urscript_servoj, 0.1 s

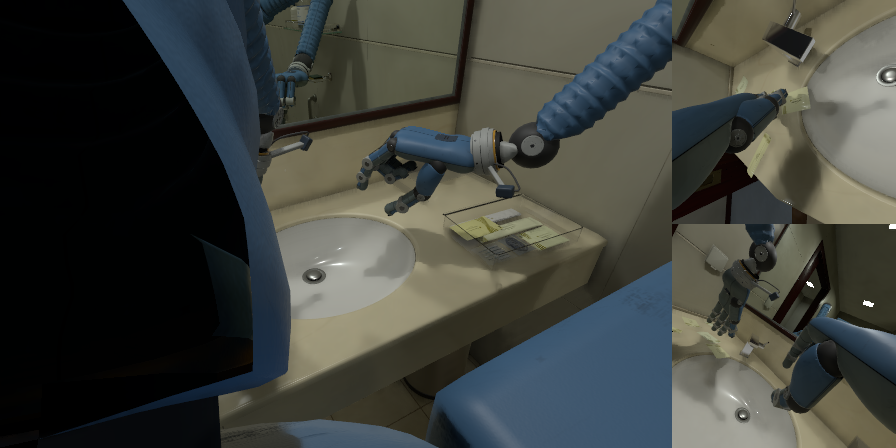R joints 126 41 18 118 -53 38 -18, 705 -184 171, 46 37 -81, 64 49 59, 33, tips 26 34 198, 27 116 199, 11 70 119, -19 65 107. L joints 127 -12 14 84 -34 -54 73, 654 148 103, -50 5 -87, -70 -61 37, 45, tips 92 -165 118, 47 -228 155, 8 -244 163, -30 -231 155. Torso joints 263. Camera 99 212 557, 76 -36 -54, -45 -89 -4
servoj([2.2011, 0.7115, 0.3194, 2.0624, -0.9301, 0.6573, -0.3166]) # right
rq_move(200) # right
set_thumb([0.026, 0.034, 0.198]) # right
set_index([0.027, 0.116, 0.199]) # right
set_middle([0.011, 0.070, 0.119]) # right
set_ring([-0.019, 0.065, 0.107]) # right
servoj([2.2154, -0.2155, 0.2475, 1.4615, -0.6010, -0.9434, 1.2691]) # left
rq_move(181) # left
set_thumb([0.092, -0.165, 0.118]) # left
set_index([0.047, -0.228, 0.155]) # left
set_middle([0.008, -0.244, 0.163]) # left
set_ring([-0.030, -0.231, 0.155]) # left
set_torso([0.263])

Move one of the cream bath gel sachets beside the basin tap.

servoj([2.0221, 0.6930, 0.4547, 1.9135, -1.2928, 0.6367, -0.0892]) # right
set_thumb([0.026, 0.033, 0.198]) # right
set_index([0.026, 0.116, 0.199]) # right
set_ring([-0.019, 0.065, 0.106]) # right
servoj([2.3052, -0.0879, 0.2430, 1.6006, -0.7074, -0.8704, 1.1333]) # left
set_thumb([0.092, -0.165, 0.119]) # left
set_index([0.046, -0.228, 0.154]) # left
